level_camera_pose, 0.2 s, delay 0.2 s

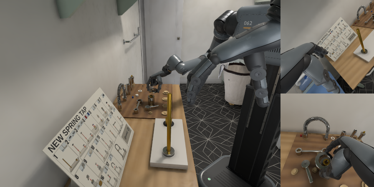R 61 447 1004, -22 92 -34, -81 2 58, 32, tips 16 13 124, 26 79 125, 6 45 64, -13 42 57. L 155 149 288, -1 100 -1, 92 0 -40, 96, tips 17 13 122, 29 -106 123, 6 -107 125, -18 -107 121. Base. Camera 570, -3 42 91, 100 6 0
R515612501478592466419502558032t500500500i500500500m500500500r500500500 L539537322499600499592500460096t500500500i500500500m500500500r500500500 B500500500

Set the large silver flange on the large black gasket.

R515611478487591462407502537017t505520497i498480496r500501500
